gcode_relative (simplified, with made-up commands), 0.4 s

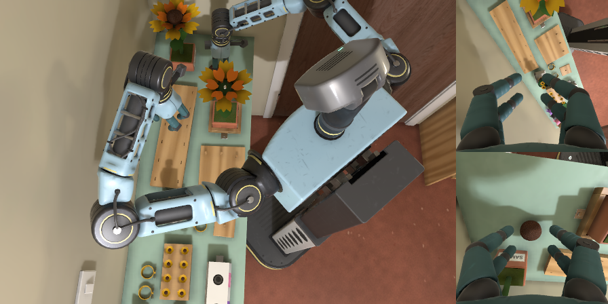R 536 -63 86, 3 5 -100, -81 58 1, 54, tips 19 -35 131, 19 35 131, -19 35 131, -19 -35 131. L 336 251 417, 0 0 -100, -95 -30 0, 30, tips 19 23 131, 19 -23 131, -19 -23 131, -19 23 131. Base. Camera -38 364 1284, 23 -19 -95, -63 -78 0

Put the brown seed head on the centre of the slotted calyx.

T1 G91 G1 X6.0 Y7.4 Z-10.9 A-0.1 B-0.1 C-2.6 S54.5
T2 G91 G1 X-0.1 Y0.4 Z-0.1 A0.0 B0.0 C0.0 S30.0
